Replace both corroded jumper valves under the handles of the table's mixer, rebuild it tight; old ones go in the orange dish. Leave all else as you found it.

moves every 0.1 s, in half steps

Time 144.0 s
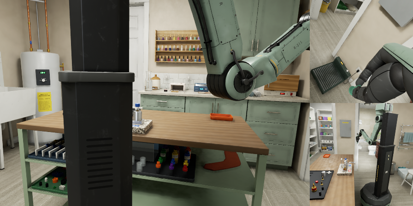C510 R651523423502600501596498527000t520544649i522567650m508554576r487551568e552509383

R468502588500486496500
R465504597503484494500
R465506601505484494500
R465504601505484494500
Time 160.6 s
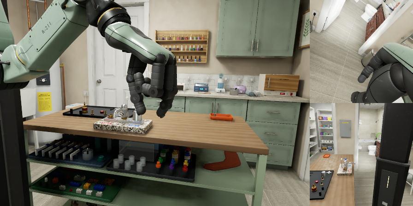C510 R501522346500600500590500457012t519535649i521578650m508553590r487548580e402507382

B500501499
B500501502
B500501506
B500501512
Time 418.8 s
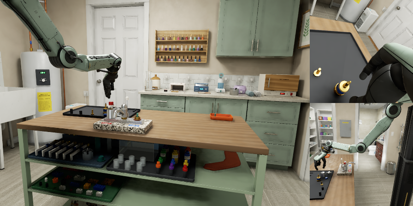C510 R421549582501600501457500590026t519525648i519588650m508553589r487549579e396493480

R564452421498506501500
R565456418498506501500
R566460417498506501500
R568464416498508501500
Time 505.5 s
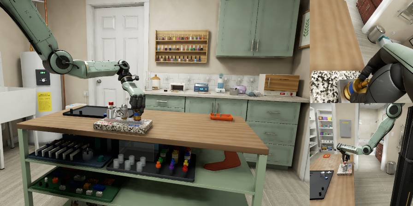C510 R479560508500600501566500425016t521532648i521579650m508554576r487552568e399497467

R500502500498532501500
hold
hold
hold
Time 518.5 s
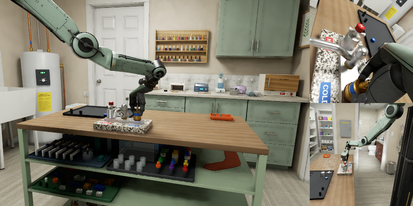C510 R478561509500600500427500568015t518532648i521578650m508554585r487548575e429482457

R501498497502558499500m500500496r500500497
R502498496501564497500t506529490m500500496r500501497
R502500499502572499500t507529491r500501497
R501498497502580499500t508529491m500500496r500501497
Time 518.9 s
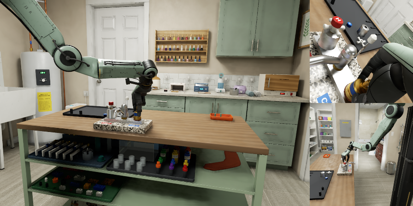C510 R478561509499600500473500596015t517532648i522578650m508554581r487549571e415495448

R501498497502582499500
R501498497499580498500m500500497r500501498
R501498497499576498500m500500497r500501498
R501498497501570497500
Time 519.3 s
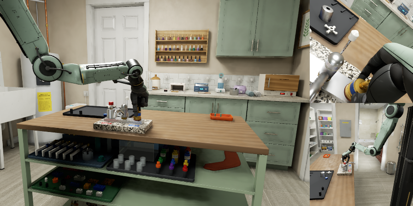C510 R479561509499600499529501596015t518533648i522579650m508554577r487551568e399505442

R500498496501566497500
R498498497502564499500
R499498498502562499500
R499498498499558498500t507528491r499501500
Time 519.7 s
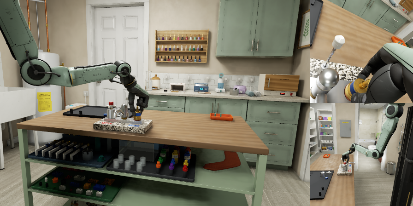C510 R479561509499600501565500576015t518533648i522579650m508554576r487551568e388509440

R499498498499558498500
R499498498499558498500
R499498498500556500500
R499498498500554500500
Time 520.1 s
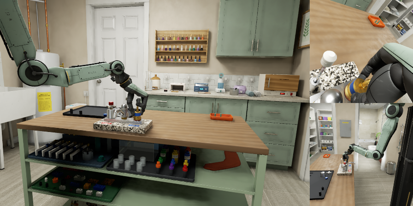C510 R479561509500600500592500538015t519533648i522579650m508554576r486552568e384509441

R499498498500554500500t507529490
R499498498499552498500
R497500499499552498500
R497500499500552500500
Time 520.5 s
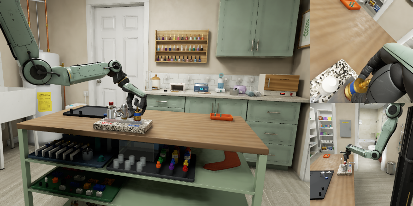C510 R479561509501600500600499501014t517533648i522579650m508554576r486552568e384509445

R499500498500552500500
R499500498500552500500t510528491
R499498498498544501500t512528491
R499498498498530501500
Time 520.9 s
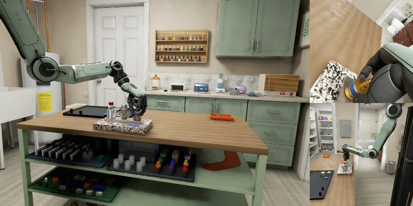C510 R479561509501600500595499468014t515533648i523578650m508554576r486552568e388506452

R499498498501522502500t515529490
R498498497501518502500
R497498499500518500500
R497498499500520500500t516529490
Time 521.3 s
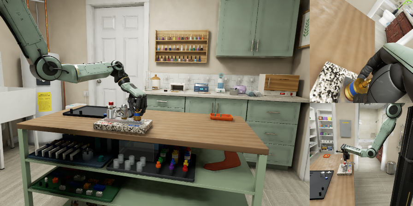C510 R479561509501600500590499457013t514534648i523578650m508554576r486552568e390505454

R497498499498520501500
R500500500500496500500t518529490
hold
hold
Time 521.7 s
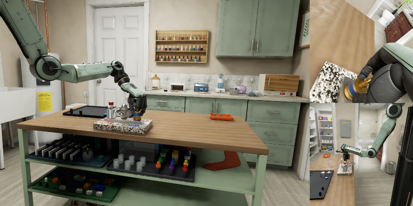C510 R479561508501600500591499458014t516533648i523578650m508554576r486552568e390505454

hold
Rt517530489i502471489
Rt514523494i502478493
Rt505508498i501492498
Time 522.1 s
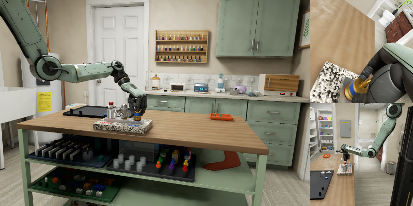C510 R479561508501600500591499458015t516533648i522578650m508554576r486552568e390505454

Rt500500499i502500500
R499500503500502500500t500499500i501500500
Ri500501500
R500498500500500500500t501500500
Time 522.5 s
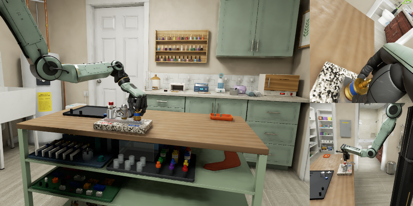C510 R479561509501600500591499458018t516531648i523581651m508554576r486552568e390505455

Rt501498500i500502500
R500500500500498500500t502494500i499506499m500499504r500499503
R500498500t502491500i497511499m500500507r500499506
R500488500500502500500t502490501i497511500m500500507r501499506
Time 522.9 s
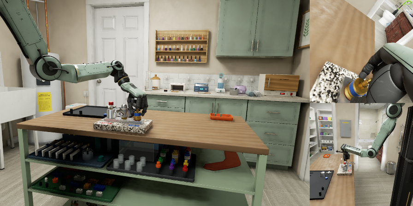C510 R479561508501600500591499458029t518524648i521589650m508554581r486550572e389505454

R500474500501504502500t502490500i498510500m500500507r501499506
R501452502t501493500m500499506r500499505
R500436500498498501500t501496500m500499505r500498505
R500424500498486501500
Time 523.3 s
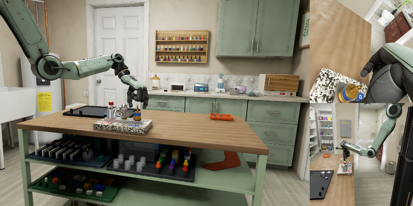C510 R479549509500600500591500459040t519515648i520597650m508553589r486549579e390504455

R496418505500472500500
R486426520500464500500
R476436539500462500500
R468454557500464500500
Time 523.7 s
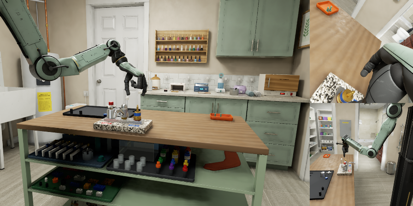C510 R475534514500600500599500484040t519515649i520597650m508553589r487548579e389505455

R462472570500464500500
R459488574500464500500
R457496575501464502500
R456502573501464502500
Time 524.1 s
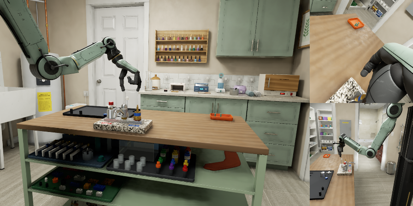C510 R466531531500600500599500512040t519515649i520597650m508553589r487548579e388504458

R458506572500464500500
R458512572500464500500
R457516575503464501500
R459520574503464501500
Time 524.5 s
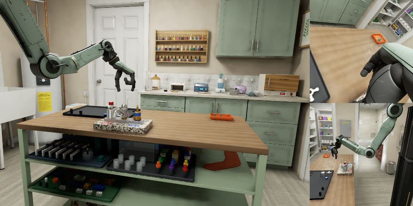C510 R458533545500600499593500535040t519515649i520597650m508553589r487548579e386503462

R459524569503464501500
R459528569503464501500
R461532568503464501500
R461534568500464500500
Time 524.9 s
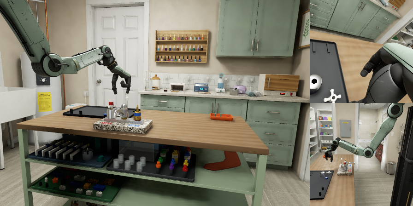C510 R448540562500600500578500563040t519515649i520597650m508553589r487548579e386502466

R461540566500466500500
R464546562503466501500
R466552558503464501500
R473558550503464501500
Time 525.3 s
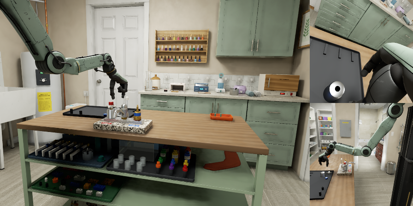C510 R440551576500600499558500581040t519515649i520597650m508553589r487548579e386499472

R479562540503466501500
R486560524503474501500
R494548510503484501500
R498528501503492501500
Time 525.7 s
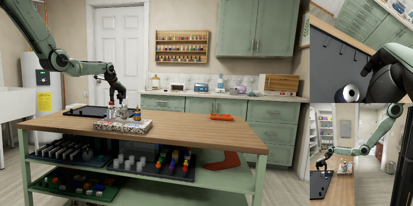C510 R437561581500600500544500590040t519515649i520597650m508553589r487548579e388496475

hold
hold
R502500499500500500500
hold
R501514497
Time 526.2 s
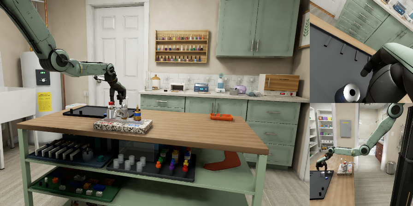C510 R437562580500600500543500590040t519515649i520597650m508553589r487548579e389496475

R499534494
R496544493
R498538497
R500526500
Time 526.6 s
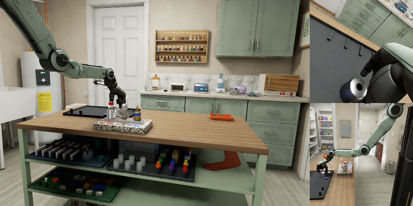C510 R437570579500600500543500590040t519515649i520597650m508553589r487548579e389496475

hold
hold
hold
hold
Rt500505500i500497500
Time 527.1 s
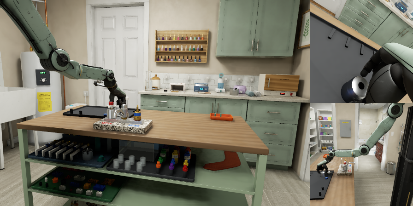C510 R437572579500600500543500590040t519515649i520597650m508553589r487548579e389496476

Rt500506500i500495500
Ri500495500
Rt500504500i500495500
Rt500503500i500495500
